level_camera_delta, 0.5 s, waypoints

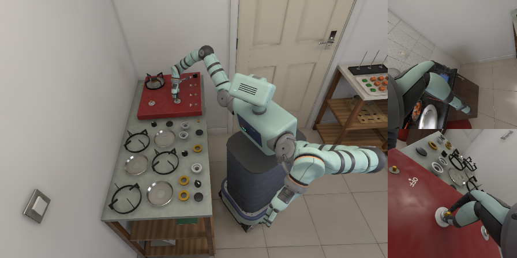R -222 1035 1262, 0 100 0, -34 0 -94, 2, tips 13 29 104, 13 50 105, 5 38 53. L 193 733 297, 0 100 0, 71 0 71, 81, tips 13 10 103, 18 -89 104, 3 -90 105. Base. Camera 1118, -7 73 68, 100 9 0

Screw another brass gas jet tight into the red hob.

R500500500500513500505t501497500i500504500m500500500 L500500500500500500500 B500500500
